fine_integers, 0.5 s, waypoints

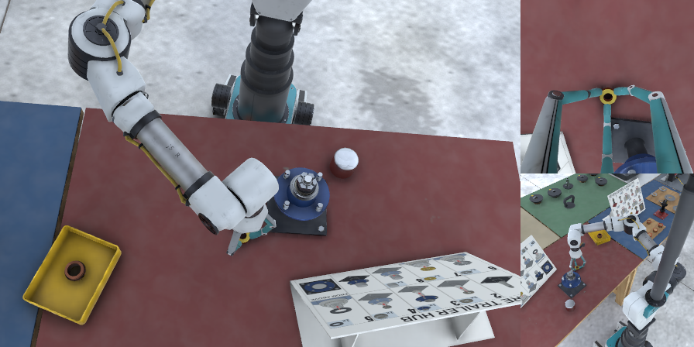R 595 33 11, 0 0 -100, -97 24 0, 26, tips 0 -18 198, 17 11 198, -18 10 198. Base. Camera 942 42 1116, -42 0 -91, -19 98 9
59502,3306,1065,-19400,24684,73,2635,0,-1763,19753,1710,1103,19826,-1794,1042,19846,0,0,0

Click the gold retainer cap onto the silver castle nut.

58759,3920,8260,-19402,24705,55,2911,0,1213,18537,-2220,-1320,17799,2304,-1257,17749,44,44,1
